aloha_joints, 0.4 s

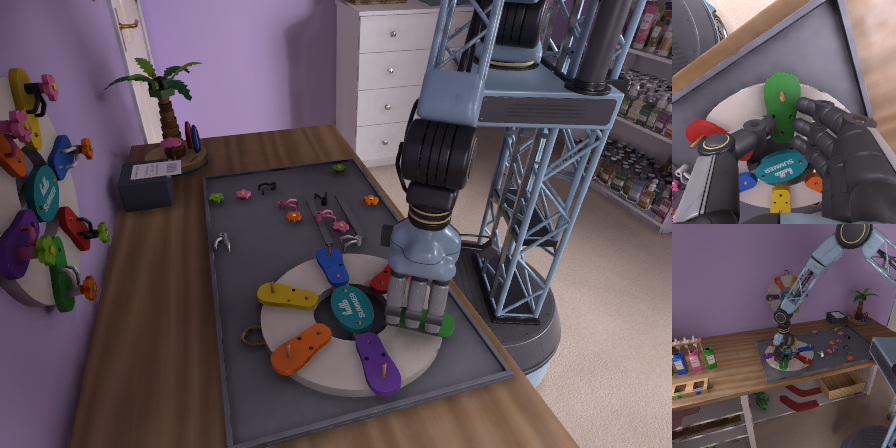R joints -66 48 3 99 -4 32 -7, 314 637 58, 0 0 -100, 20 98 0, 21, tips 0 -23 175, 30 23 177, 0 22 177, -30 21 177. Torso joints 517. Camera 417 1153 579, 5 -82 -57, -100 -6 1
[-1.155, 0.837, 0.050, 1.736, -0.070, 0.566, -0.119, 0.14, 0.000, -0.023, 0.175, 0.030, 0.023, 0.177, 0.000, 0.022, 0.177, -0.030, 0.021, 0.177, 0.517]

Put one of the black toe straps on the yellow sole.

[-1.153, 0.815, 0.052, 1.742, -0.070, 0.581, -0.119, 0.23, 0.000, -0.031, 0.176, 0.030, 0.028, 0.178, 0.000, 0.028, 0.178, -0.030, 0.029, 0.178, 0.517]
